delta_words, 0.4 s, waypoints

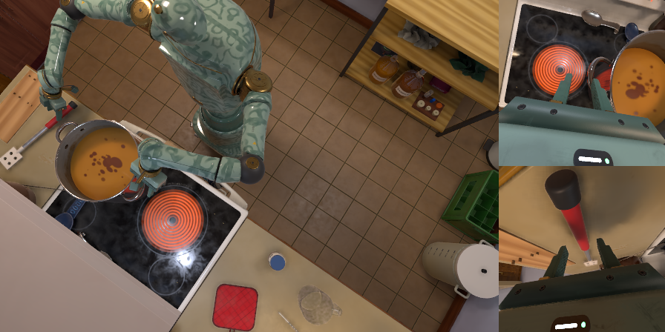R -855 1285 443, -41 82 -40, 69 0 -72, 55. L -352 1039 87, -36 82 -44, -78 -1 62, 36. Base. Camera 1338, 0 99 16, 100 -1 0

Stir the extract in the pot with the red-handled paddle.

R left 12 down 32 near 10 tipaway 0 L near 1 tipaway 0 B500500500
